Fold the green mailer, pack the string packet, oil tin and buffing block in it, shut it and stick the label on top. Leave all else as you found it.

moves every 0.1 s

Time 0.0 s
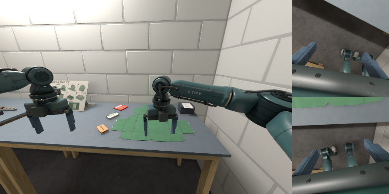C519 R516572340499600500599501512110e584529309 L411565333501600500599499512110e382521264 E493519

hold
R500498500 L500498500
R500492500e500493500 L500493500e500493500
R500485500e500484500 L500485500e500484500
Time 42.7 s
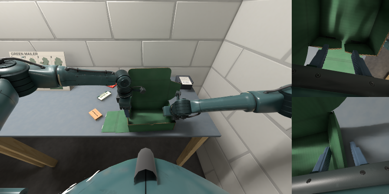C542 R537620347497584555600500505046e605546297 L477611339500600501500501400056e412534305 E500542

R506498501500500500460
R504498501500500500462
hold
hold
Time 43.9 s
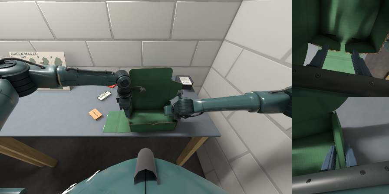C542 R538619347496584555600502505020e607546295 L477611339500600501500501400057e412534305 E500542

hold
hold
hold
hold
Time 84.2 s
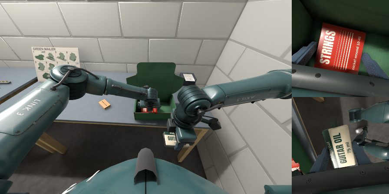C542 R530598295500600500501500400054e604531296 L507626360500589545600500501110e443541312 E500542

L499452500e491470499
L500448500e494467498
L496457493500497500500
L487473479498493500500
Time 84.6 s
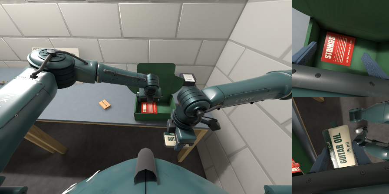C542 R530599295500600500501500400054e604531297 L506606359499589546600499502110e439530311 E500542

L474485472497489500500
L461491473497486500500
L452496478498485500500e464488491
L447500485498486500500e461491489
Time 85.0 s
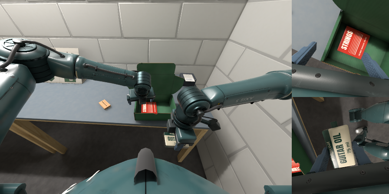C542 R530598295500600500501500400054e604531297 L491601348492591541598500521110e427524308 E500542

L444504491497488499500e459497487
L444507496497489499500e458501485
L444509501497489499500e461504484
L445509505498489500500e464506483
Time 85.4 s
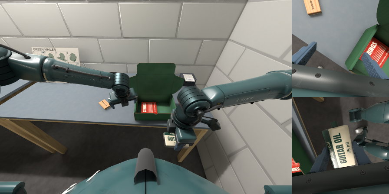C542 R530598295500600500501500400054e604531297 L468603347486592536593499537110e409524302 E500542

L446511508498489500500e468507483
L447512512498489499500e472509484
L448513516498488499500e477509486
L450515520498488499500e484510490
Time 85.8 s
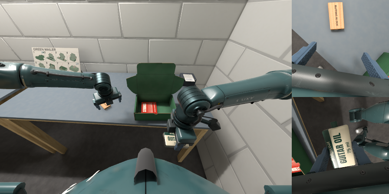C542 R530598295500600500501500400054e604531297 L447607351482593532587499550110e397527295 E500542

L455517526498487499500e493512497
L461518534498486498500e503514505
L472516535498486498500
L486512531499489499500
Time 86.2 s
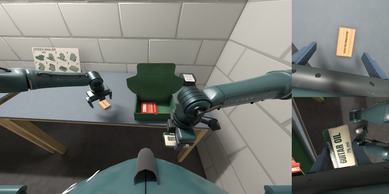C542 R530598295500600500501500400054e604531297 L428616364479595523573500568110e397533296 E500542

L497507522499493500500
L500503511500497500500
hold
hold
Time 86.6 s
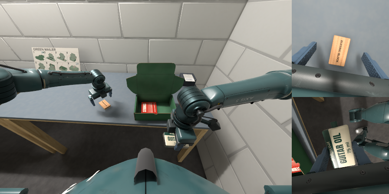C542 R530599295500600500501500400054e604531297 L427618370478595521569500573110e402536299 E500542

hold
L503509498500500500496
L505519496
L504525497
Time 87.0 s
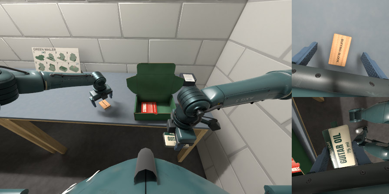C542 R530599295500600500501500400054e604531297 L428622369478595521569500573106e402538300 E500542

L502524499500500500496
L501515500
L500505500500500500496
L500500500
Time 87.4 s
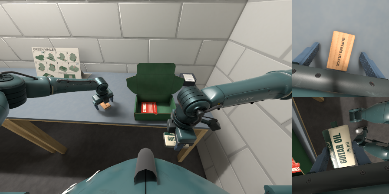C542 R530599295500600500501500400054e604531297 L428628369478595521569500573098e404541301 E500542

L500500500500500500496
hold
L500500500500500500496
hold
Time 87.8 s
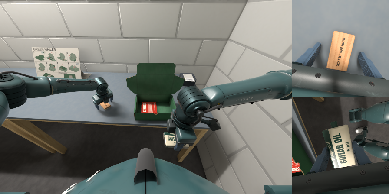C542 R530599295500600500501500400054e604531297 L428628369478595521569500573090e403542301 E500542

L500500500500500500496
hold
L500500500500500500496
hold
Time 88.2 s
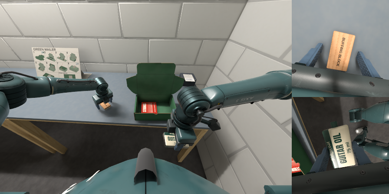C542 R530599295500600500501500400054e604531297 L428628369478595521569500573082e403542301 E500542

L500500500500500500496
hold
L500500500500500500496
hold
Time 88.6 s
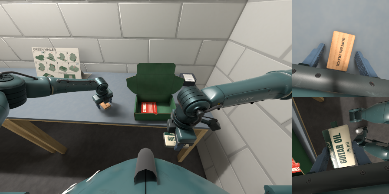C542 R530599295500600500501500400054e604531297 L428628369478595521569500573074e404542301 E500542

L500500500500500500496
hold
L500500500500500500496
hold
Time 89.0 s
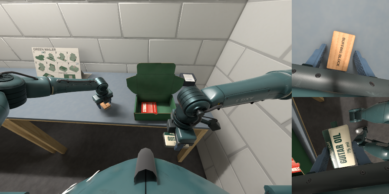C542 R530599295500600500501500400054e604531297 L428628369478595521569500573066e404542301 E500542

L500500500500500500496
hold
L500499500500500500496
hold
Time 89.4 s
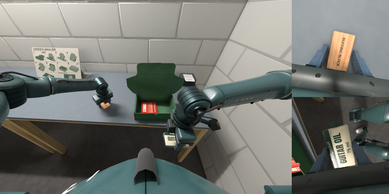C542 R530599295500600500501500400054e604531297 L428628369477595521569500573058e404542301 E500542

L500500500500500500496
hold
L500500500500500500496
hold
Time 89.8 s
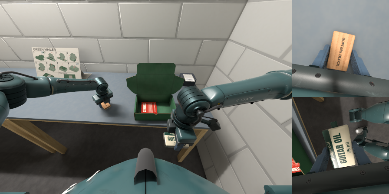C542 R530599295500600500501500400054e604531297 L428628369477595521569500573050e404542301 E500542

L500500500500500500496
Le500497501
L500500500500500500496
hold
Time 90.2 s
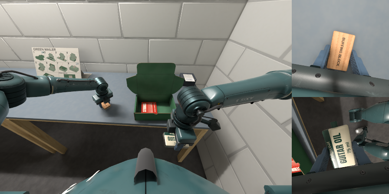C542 R530598295500600500501500400054e604531297 L428628369478595521569500573048e404541301 E500542

R499496503500493499500 L500492499
R496490509500482498500 L500479499
R491488522501472497500 L505469498500507500500
R485490537501466497500 L516468496500519500500e491481493
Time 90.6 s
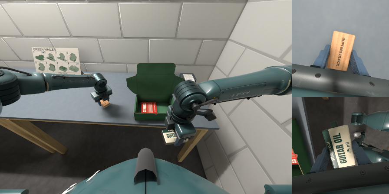C542 R528595299502600501524500403054e601529298 L429620369478595522572500570048e402537300 E500542

R481494548501465497500 L530474491500528500500e494481494
R480498553502468497500 L546482487500532500500
R479501554503470498500 L555487483500532500500
R479504554503471498500e472501513 L559490483500530500500
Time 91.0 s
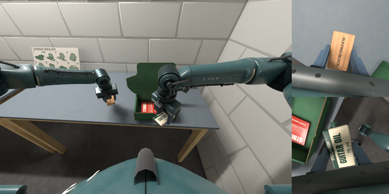C542 R520593320506600504566499425054e590529305 L447611363490595530594500533048e401531299 E500542

R478506554503471498500 L553492484499526500500
R479508554503471499500 L540493488499521500500
R480512552504468499500 L525495492500514500500e508496504
R481515548505464499500 L511497496e504497502
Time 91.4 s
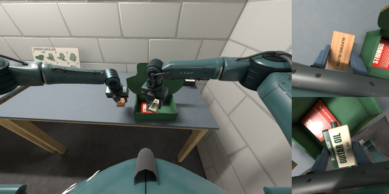C542 R511597342505599510592500460054e577532309 L464608358499595531600500502048e406529301 E500542

R485515537504466499500 Le500499500
R491513522503472500500
R496509510503482500500
R499504503502492500500 L500500500
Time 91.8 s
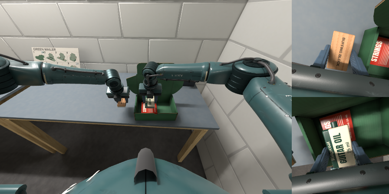C542 R506603353500599516600500499054e572536311 L465608358500595531600500501048e406529301 E500542

hold
hold
hold
R499513511
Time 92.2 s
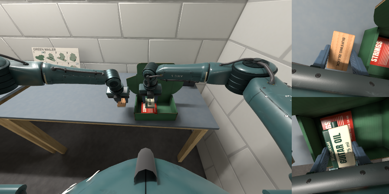C542 R506603354500599516600500501054e572537311 L465608358500595531600500501048e406529301 E500542

R498528521
R498541516
R499543506
R500533500
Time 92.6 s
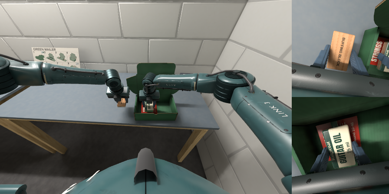C542 R506620359500599516600500500054e567546312 L465608358500595531600500501048e406529301 E500542

R500519500
R500509500
hold
hold
